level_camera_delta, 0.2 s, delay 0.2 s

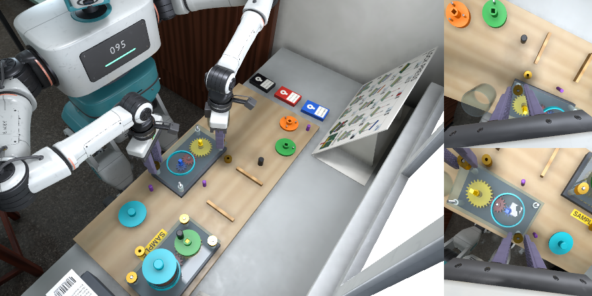R -202 832 512, 1 100 0, -30 0 -95, 33. L -3 832 605, 0 100 0, -10 0 -99, 33. Base. Camera 909, 0 82 57, 100 0 0

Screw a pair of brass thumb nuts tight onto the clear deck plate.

R500500500500420500480 L500501500500420500480 B500500500
